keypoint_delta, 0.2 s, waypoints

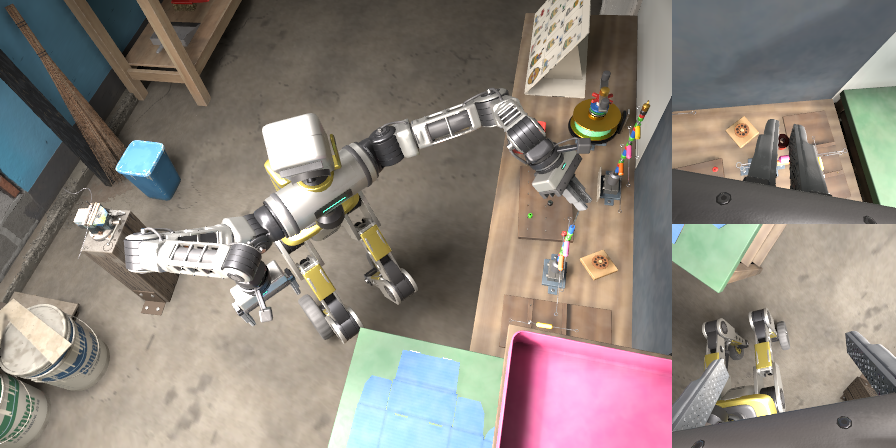R -339 1034 452, 0 100 0, -83 0 -56, 110. L 356 1020 633, 58 70 -41, -58 0 -82, 12. Base. Camera 1388, -16 84 52, 98 19 0

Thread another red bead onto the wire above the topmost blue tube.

L500508500503500504497500496 B500500500
